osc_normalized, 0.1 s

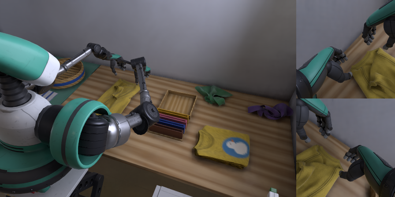R 689 -85 907, 3 17 -98, 100 7 4, 43, tips 15 18 124, 21 76 126, 4 76 125, -12 76 122, -28 78 109. L 717 50 922, 0 -14 -99, -91 40 -6, 43, tips 15 -18 124, 21 -76 125, 4 -76 125, -13 -76 122, -28 -78 109. Base. Camera -297 -536 1680, 71 29 -65, 35 -94 -3

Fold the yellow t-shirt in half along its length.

[0.003, 0.005, -0.046, 0.000, 0.000, 0.000, 0.11, 0.000, 0.000, 0.000, 0.000, 0.000, 0.000, 0.000, 0.000, 0.000, 0.000, 0.000, 0.000, 0.000, 0.000, 0.000, 0.009, -0.005, -0.055, 0.000, 0.000, 0.000, 0.11, 0.000, 0.000, 0.000, 0.000, 0.000, 0.000, 0.000, 0.000, 0.000, 0.000, 0.000, 0.000, 0.000, 0.000, 0.000, 0.000, 0.000, 0.000]
